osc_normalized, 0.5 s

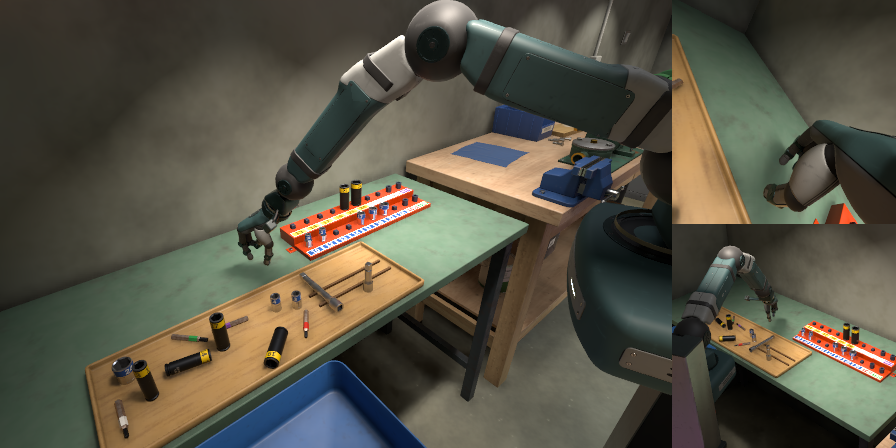R 753 40 72, -1 0 -100, 100 3 0, 19, tips 15 23 124, 15 71 125, 6 43 74. Base. Camera 239 556 554, 44 -75 -49, -87 -49 -3

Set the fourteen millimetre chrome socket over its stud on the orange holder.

[0.004, 0.017, -0.039, -0.005, -0.002, 0.007, 0.60, 0.000, 0.000, 0.000, 0.000, 0.000, 0.000, 0.000, 0.000, 0.000, 0.000, 0.000, 0.000]
